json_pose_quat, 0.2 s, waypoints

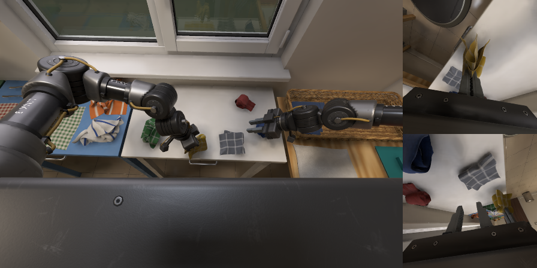R 442 -211 929, 25 65 -72, -93 37 0, 31. L 382 25 913, 13 -32 -94, 92 40 -1, 3. Base. Head 0 64. Camera 112 0 1539, 43 0 -90, 0 -100 0
{"right": {"position": [0.442, -0.211, 0.929], "rotation": [0.310, -0.522, 0.766, 0.212], "gripper": 0.031}, "left": {"position": [0.382, 0.025, 0.913], "rotation": [0.143, 0.538, 0.825, -0.097], "gripper": 0.003}, "base": [0.000, 0.000, 0.000], "head": [0.001, 1.121]}

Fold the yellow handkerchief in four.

{"left": {"position": [0.365, 0.019, 0.910], "rotation": [0.137, 0.591, 0.788, -0.107]}}
